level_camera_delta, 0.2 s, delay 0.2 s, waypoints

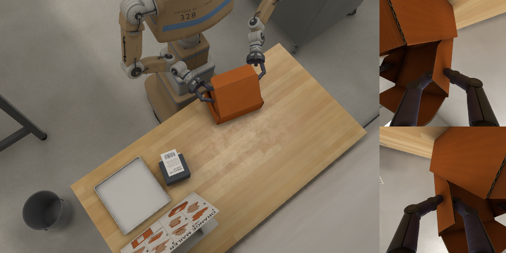R 154 1494 695, 73 7 -68, 66 18 73, 0, tips 0 -6 144, 0 7 147. L 364 1475 799, -6 7 -100, 98 -19 -8, 1, tips 0 9 145, 0 -9 148. Base. Camera 1613, 2 94 35, 100 -3 0

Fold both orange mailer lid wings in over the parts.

R502500502501499501500t500518491i500466476 L498501500501500501524t500515501i500490499 B500501500
